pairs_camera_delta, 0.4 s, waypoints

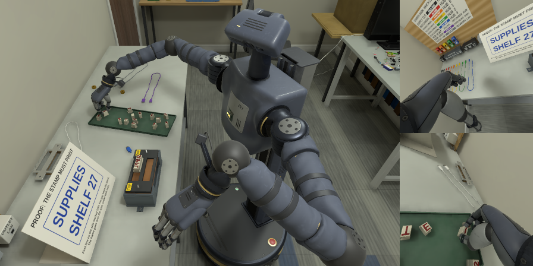R -485 -111 1339, 0 74 67, -74 45 -50, 6, tips 15 31 124, 15 61 125, 6 44 70, -10 40 62, -21 40 56. L -40 214 621, 1 74 67, 91 -28 30, 96, tips 15 12 123, 21 -106 124, 4 -106 125, -12 -107 122, -28 -104 102. Base. Camera 1690, 0 -74 -67

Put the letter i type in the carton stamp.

R: position x=+25 y=-27 z=-87 rotation rx=+0.0 ry=+5.0 rz=+4.0 grip=-6 thumb thumb_x=+1 thumb_y=+15 thumb_z=-5 index index_x=+2 index_y=-13 index_z=-5 middle middle_x=+0 middle_y=+0 middle_z=-4 ring ring_x=+0 ring_y=+0 ring_z=-4 little little_x=+0 little_y=+0 little_z=-3 | L: position x=+0 y=+0 z=+0 | base forward=+0 left=+0 turn_left=+0.0
